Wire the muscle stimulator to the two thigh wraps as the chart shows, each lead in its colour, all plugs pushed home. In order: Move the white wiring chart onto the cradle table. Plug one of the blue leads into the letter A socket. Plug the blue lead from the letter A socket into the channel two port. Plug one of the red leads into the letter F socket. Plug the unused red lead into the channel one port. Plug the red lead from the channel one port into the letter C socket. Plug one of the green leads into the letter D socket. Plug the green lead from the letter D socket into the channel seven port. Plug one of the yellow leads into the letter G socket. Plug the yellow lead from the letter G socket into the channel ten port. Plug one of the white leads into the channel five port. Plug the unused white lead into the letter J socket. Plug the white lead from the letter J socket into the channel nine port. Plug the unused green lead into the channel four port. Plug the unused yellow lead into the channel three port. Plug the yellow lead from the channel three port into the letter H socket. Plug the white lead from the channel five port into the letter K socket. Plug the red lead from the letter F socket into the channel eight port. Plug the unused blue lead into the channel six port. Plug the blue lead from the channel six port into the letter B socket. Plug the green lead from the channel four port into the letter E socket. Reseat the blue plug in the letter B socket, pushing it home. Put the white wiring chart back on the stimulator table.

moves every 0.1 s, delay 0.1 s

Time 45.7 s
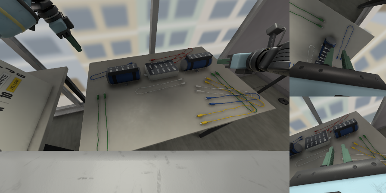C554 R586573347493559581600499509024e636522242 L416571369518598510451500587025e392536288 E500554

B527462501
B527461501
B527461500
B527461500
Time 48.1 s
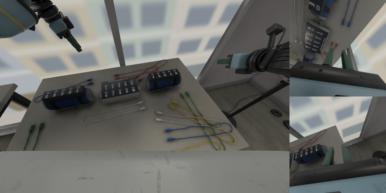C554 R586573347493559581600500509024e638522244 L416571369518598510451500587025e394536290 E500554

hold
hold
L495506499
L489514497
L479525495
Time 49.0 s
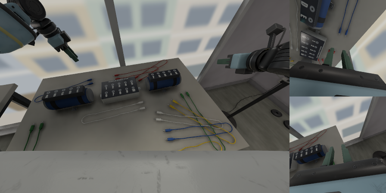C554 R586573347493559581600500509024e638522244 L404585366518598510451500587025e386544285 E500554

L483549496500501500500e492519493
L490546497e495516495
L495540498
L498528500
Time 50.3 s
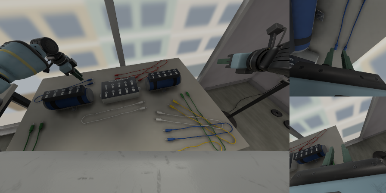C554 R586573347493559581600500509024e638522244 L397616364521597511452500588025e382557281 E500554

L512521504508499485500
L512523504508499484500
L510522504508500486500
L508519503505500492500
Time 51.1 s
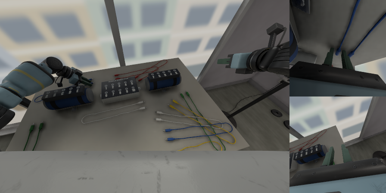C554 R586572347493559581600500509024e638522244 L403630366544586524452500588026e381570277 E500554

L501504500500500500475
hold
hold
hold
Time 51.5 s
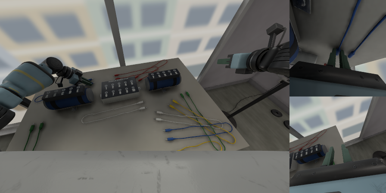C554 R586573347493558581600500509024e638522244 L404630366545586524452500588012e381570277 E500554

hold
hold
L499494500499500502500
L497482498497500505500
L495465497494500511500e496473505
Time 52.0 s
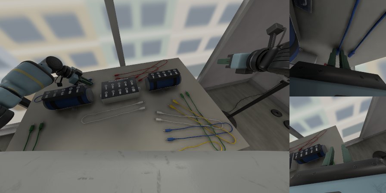C554 R586573346493559581600499509024e638522243 L403628366543587523452500588012e381569277 E500554

L492454495491500517500e501465510
L492445495490500518500e506463513
L493441495490500517500e510464514
L493438496492500515500e512464513
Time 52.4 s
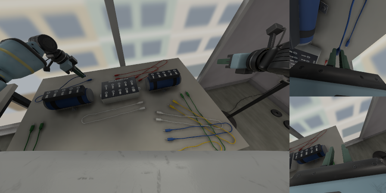C554 R586573347493559581600500509024e638522244 L400608364521597512452500588012e381556280 E500554

L495436498493500513500
L497443498494500510500
L499455498495501508500
L499469499497500505500
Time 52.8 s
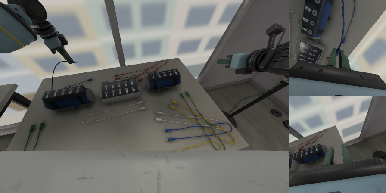C554 R586573347493559581600500509024e638522244 L398585363505600503452500587012e387542286 E500554

L499481500
L499492500500500501500
hold
hold
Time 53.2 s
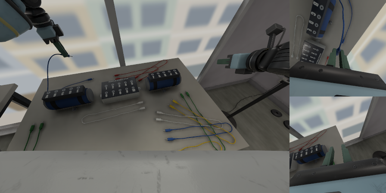C554 R586573347493559581600499509024e638522244 L398575363500600500452500588012e390537288 E500554

hold
B500500501
B500501509
B500503525
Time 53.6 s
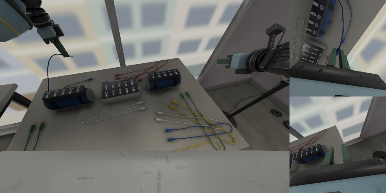C554 R586573347493559581600500509024e638522243 L398575363500600501452500588012e391537288 E500554

B499505543
B499507555
B500508558
B500507554
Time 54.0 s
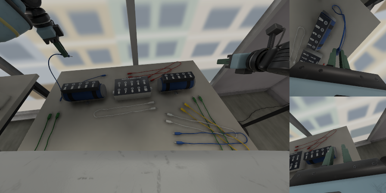C554 R586573347493559581600500509024e639522241 L398575363500600501452500588012e393537290 E500554

B500505542
B500502524
hold
hold
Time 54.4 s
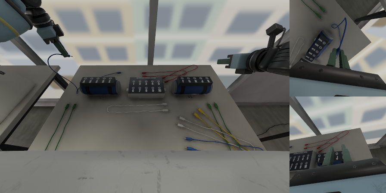C554 R586573347493559581600499509024e638522243 L398575363501600501452500588012e391537288 E500554

hold
hold
hold
L501501498499504502500
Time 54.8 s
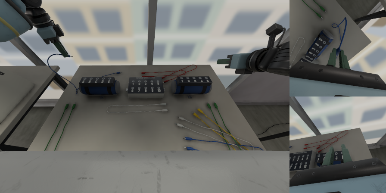C554 R586573347493559581600499509024e638522244 L398575363500600501452500588012e390537288 E500554

L502503495498509504500
L503505492497517508500
L502507490496524512500
L503507490497529515500
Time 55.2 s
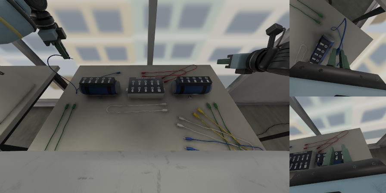C554 R586573347493559581600500509024e638522244 L399577360491600498470499595012e390537287 E500554

L502506491498531516500
L502506492500532516500
L502505494502531516500e486496489
L503505495504531516500
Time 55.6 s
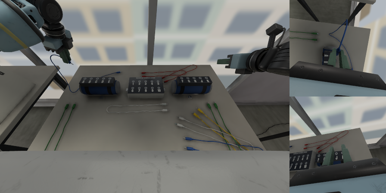C554 R586573347493559581600500509024e638522244 L400580357468594506517499599012e386538285 E500554

L504504496505531515500
L504505496507532514500
L504505497509532513500
L505505497511531511500
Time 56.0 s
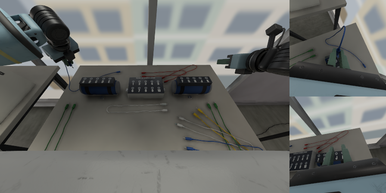C554 R586573347493559581600500509024e638522244 L401582355457584534561500579012e378538278 E500554

L507505498512532510500
L509506498513532509500
L510506497515531507500
L510508496515531505500
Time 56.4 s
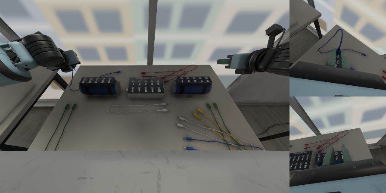C554 R586573347493559581600500509024e638522244 L405584354470568567591500542012e367542266 E500554

L511511495515530503500
L509516495512523502500
L507521495507514500500
L504521497503507500500e497505493
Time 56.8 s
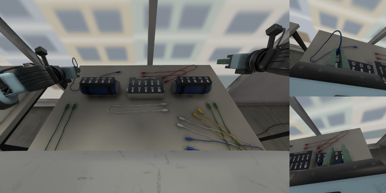C554 R586573347493559581600500509024e638522244 L409590352496552585600500504012e359548251 E500554

L501516499e500501500
L499508500
hold
hold
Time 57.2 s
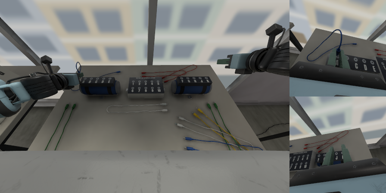C554 R586573347493559581600500509024e638522244 L409596351500551586600500500012e358549250 E500554

hold
hold
hold
hold
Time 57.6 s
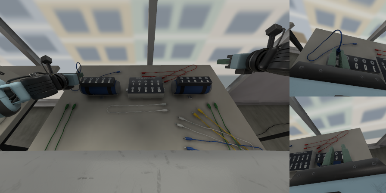C554 R586573347493559581600500509024e638522244 L409596351499551586600500501012e358549250 E500554

hold
hold
hold
L502501501
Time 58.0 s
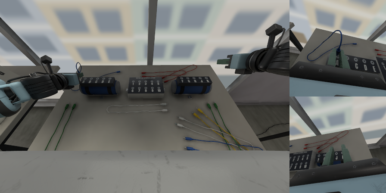C554 R586573347493559581600500509024e638522244 L409596351499551586600500501012e358549250 E500554

L504501501501500500500
L504501501
L504501500
L503502501
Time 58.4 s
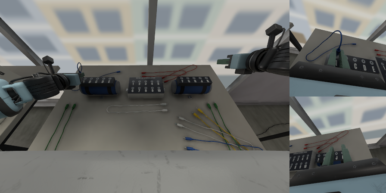C554 R586573347493559581600500509024e638522244 L411596352499550587600500501012e359550251 E500554

L502504501
L500505501
L500505501
L500504501
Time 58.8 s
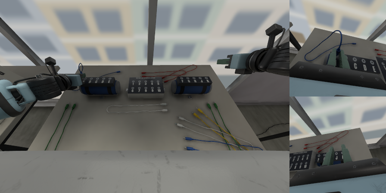C554 R586573347493559581600500509024e638522244 L411598352499550587600500501012e359550252 E500554

L500505500
L500508500
L500510500
hold
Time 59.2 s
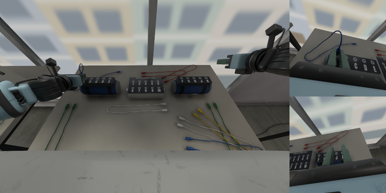C554 R586573347493558581600500509024e638523244 L411598352499549587600500501012e359551252 E500554

hold
hold
hold
hold
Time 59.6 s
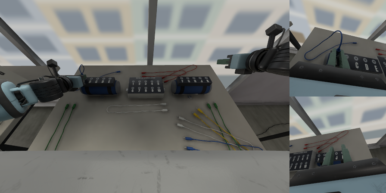C554 R586573347493559581600500509024e638522244 L411600352499550587600500501012e359551252 E500554

L500503501500500499500
hold
L500505500
L500507501
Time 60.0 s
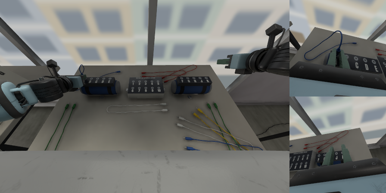C554 R586573347493559581600500509024e638522244 L411600352499549587600500501012e359552252 E500554

L500511501
L500514501
L500517501
L500519501
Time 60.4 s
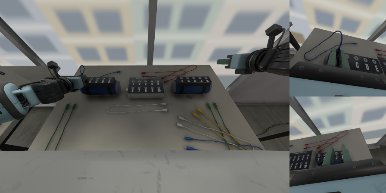C554 R586573347493558581600500509024e638523245 L411600353499547588600500501012e359552252 E500554

L500516501497500500500
hold
hold
hold
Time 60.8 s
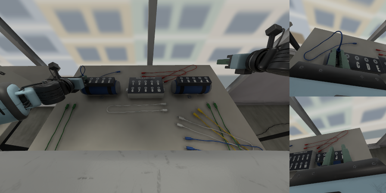C554 R586573347493558581600500509024e637523245 L411601353499547589600500501012e359553253 E500554

hold
L500507500
L500500500497500499500
L500498500
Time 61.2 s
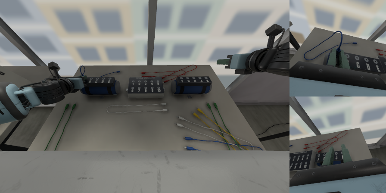C554 R586573347493559581600500509024e638522244 L411601352499548588600500501012e359553252 E500554

hold
hold
hold
hold
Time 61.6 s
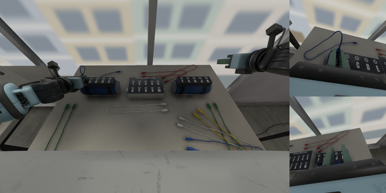C554 R586573347493559581600500509024e638522244 L411601352499549587600499501012e360552252 E500554

L500498500501500500510
hold
hold
hold
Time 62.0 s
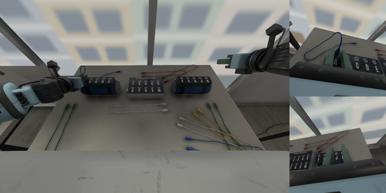C554 R586573347493559581600500509024e638522244 L411600352499548588600499501022e359552252 E500554

L500500496
L500496489499500500500
L500487480499500500503
L500475470
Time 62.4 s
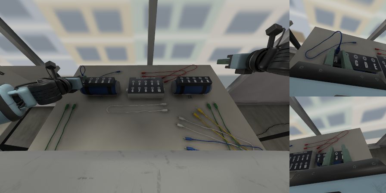C554 R586573347493559581600500509024e638522244 L411599349499549587600499501024e359552250 E500554

L500468469495500500500
L499467476488499500500
L500469482483500500500
L501469485482500500500
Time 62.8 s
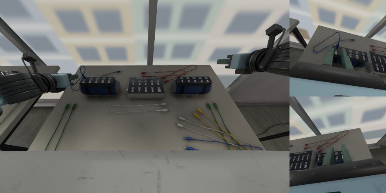C554 R586573347493558581600500509024e638522244 L411585337499559581600499502025e355548241 E500554

L500469487482500500500
L500475491486501500500
L501483494492501500500
L501492497
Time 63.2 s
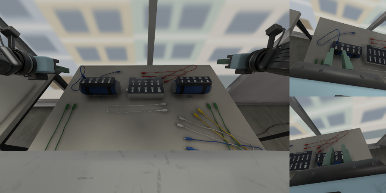C554 R586573347493559581600500509024e638522244 L411574332500575566600499501025e356542243 E500554

hold
hold
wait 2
B504499500
B515498500
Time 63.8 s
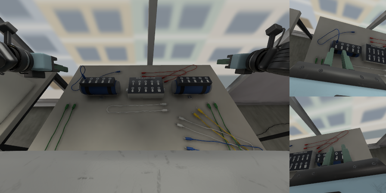C554 R586573347493559581600500509024e638522244 L411572331500576565600500501025e356541243 E500554

L500501502 B530497500
B541497501
B542497501
B533497501
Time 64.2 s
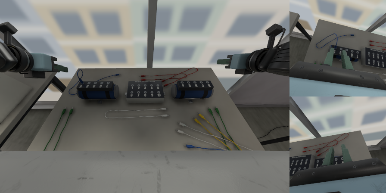C554 R586573347493558581600500509024e638523244 L411572331500576565600500501025e356541244 E500554

B516498500
hold
hold
hold
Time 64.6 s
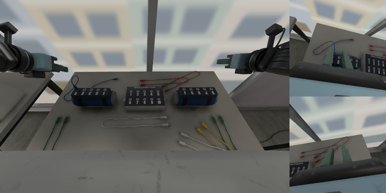C554 R586573347493559581600500509024e637522243 L411573331500576565600500501025e356541243 E500554

hold
hold
hold
hold
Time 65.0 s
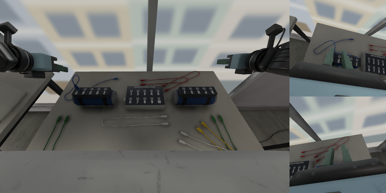C554 R586573347493559581600500509024e638522244 L411572331500576565600500501025e356541243 E500554

L503501507498496500500
L507503517496492500500
L512504528492485499500
L515505534489478498500
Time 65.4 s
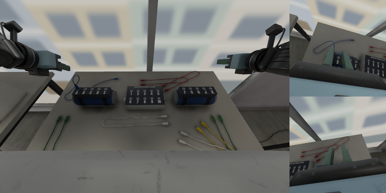C554 R586573347493559581600499509024e638522244 L413573335496578562600500507025e359540249 E500554

L517505536487474496500
L517506535486471495500
L517505532487470494500e547489548
L517506531488470492500
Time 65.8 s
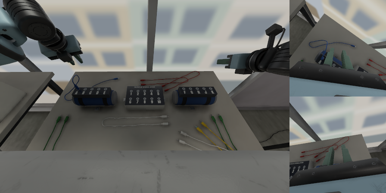C554 R586573347493559581600499509024e638522244 L419575350481589542590499544025e375536274 E500554

L516508529489471491500
L516513528489471489500
L516517527491470488500
L515522525493470487500
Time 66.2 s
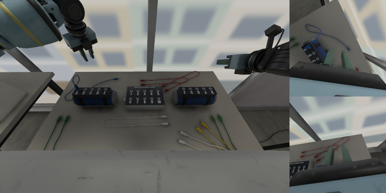C554 R586574347493559581600499509024e638522244 L427579363481597515562500579025e396535291 E500554

L513529521495470486500
L510533517496470486500
L508539513497470486500
L507542510499472486500
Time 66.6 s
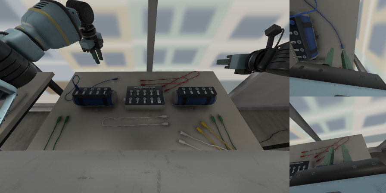C554 R586574347493559581600499509024e638522244 L434591372498600500520500598025e412543299 E500554

L504542507501475487500
L503536505502480489500e486520496
L502527503502487493500
L501517502501492496500
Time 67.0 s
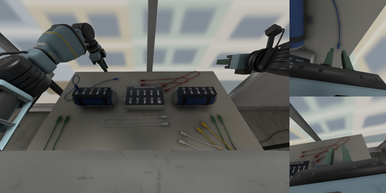C554 R586573347493559581600500509024e638522244 L436609375517598503482500598025e412553298 E500554

L501507501
hold
hold
hold
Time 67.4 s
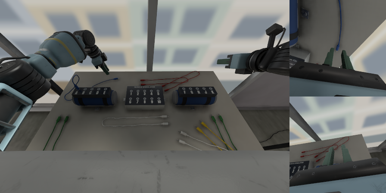C554 R586573347493559581600500509024e638522244 L437613376520598505475500597025e410555297 E500554

hold
L502505502501500498500
L505511503502500495500
L510518504503500489500
L512523505504500484500
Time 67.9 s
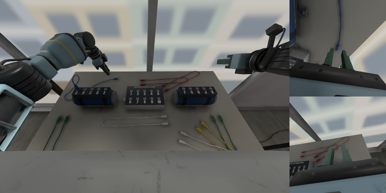C554 R586573347493559581600500509024e638522244 L438615376524597507475500597025e410557297 E500554

L512526505504500483500
L512524504504501485500
L509520503502501491500
L506517502501500497500
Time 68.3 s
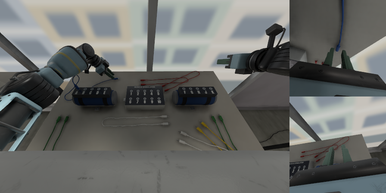C554 R586573347493559581600500509024e638522244 L443626378546588512476500597025e412566296 E500554

L504512501
L502508500500500500500
hold
L500503500
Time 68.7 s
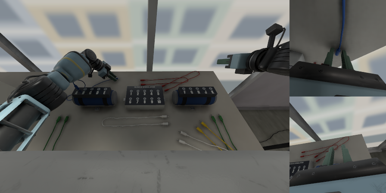C554 R586573347493559581600500509024e638522244 L445631379548587512476500597025e416569297 E500554

hold
L500503500500500501475
hold
hold
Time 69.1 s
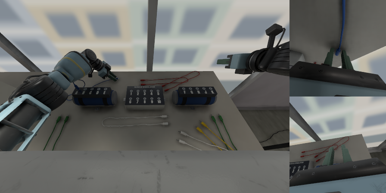C554 R586573347493559581600500509024e638522244 L445631379548587512476500597021e416569297 E500554

hold
L500503501500500500500
hold
hold
